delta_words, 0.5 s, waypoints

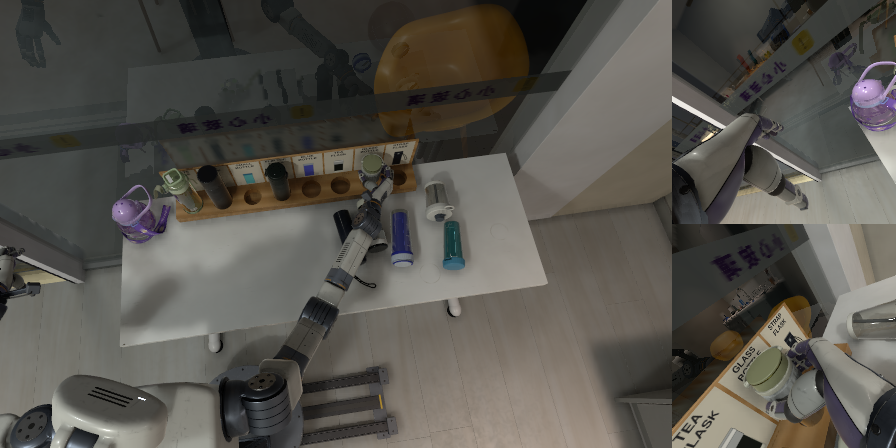R 118 1302 694, -36 30 88, 93 0 38, 59, tips 15 9 125, 21 83 125, 4 84 125, -13 83 122, -27 79 109. L -824 1127 297, -13 97 18, 37 22 -90, 96, tips 15 12 123, 21 -106 124, 4 -106 125, -13 -107 122, -28 -104 102. Base. Camera 2177, 0 93 36, 100 0 0

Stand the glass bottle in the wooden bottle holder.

R down 2 tipaway 0 open 24t500488499i500513500m500512500r500511501l500513499 L right 0
